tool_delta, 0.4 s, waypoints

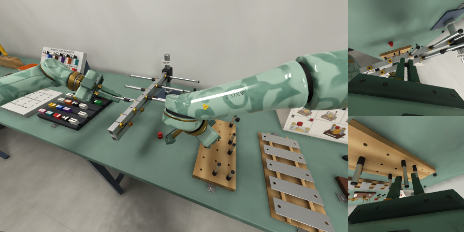R 122 352 272, 51 81 29, -50 0 87, 28. L -223 288 412, 88 48 -1, 29 -50 81, 9. Base. Head 17 43. Camera 432, 0 68 73, 100 0 0

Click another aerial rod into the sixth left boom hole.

R500500500 L498500504500500500491 B500500500
